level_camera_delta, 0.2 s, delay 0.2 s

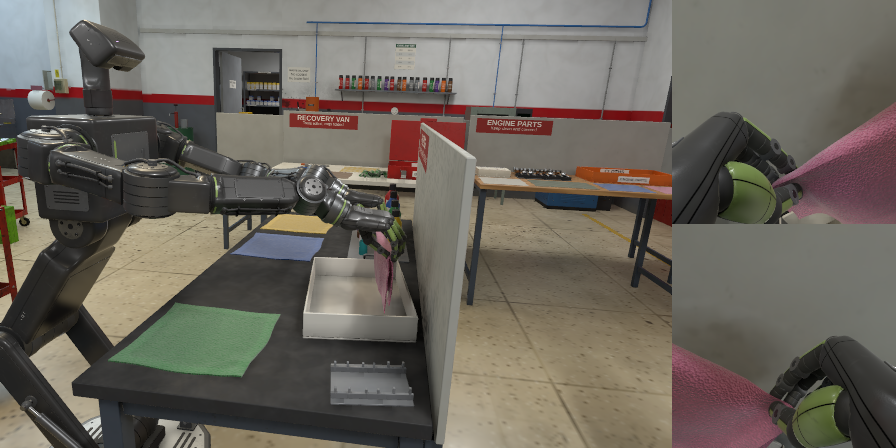R 126 310 937, 43 90 9, 90 -43 -3, 0, tips 17 44 122, 22 59 125, 4 59 124, -12 54 121, -27 56 109. L 128 322 1145, 43 90 -10, -90 43 1, 0, tips 17 -39 124, 23 -54 126, 2 -49 125, -12 -46 122, -28 -86 110. Base. Camera 481, 1 25 97, 100 -4 0

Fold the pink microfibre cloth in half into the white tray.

R499505498500499501500t502521489i499484493m500493497r500500500l500500500 L498505499500500501500t502470485i496519491m503509495r500500500l500500500 B500500500
